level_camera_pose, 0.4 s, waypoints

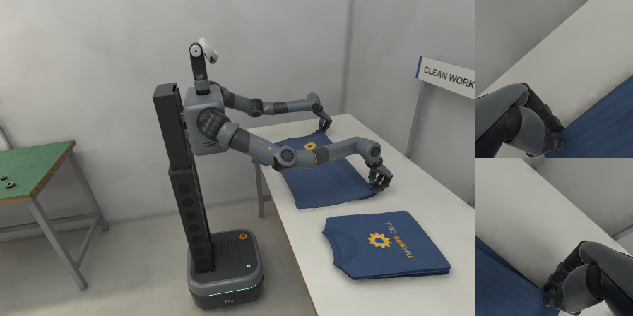R 527 814 1025, -20 98 -3, 97 20 14, 0, tips 16 37 125, 24 52 125, 6 54 126, -13 48 121. L 451 813 1617, -20 98 -2, -97 -20 -12, 0, tips 16 -36 125, 24 -51 125, 6 -52 127, -13 -47 121. Base. Camera 1655, -5 51 86, 99 11 0
R632703506480598497597520514000t500500500i500500500m500500500r500500500 L613703654480598498403480488000t500500500i500500500m500500500r500500500 B500500500

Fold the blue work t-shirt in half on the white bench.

R638706507489599498598511514000t503524490i499486494m500492496 L619706655489599499401489488000t503475491i499513495m500510495
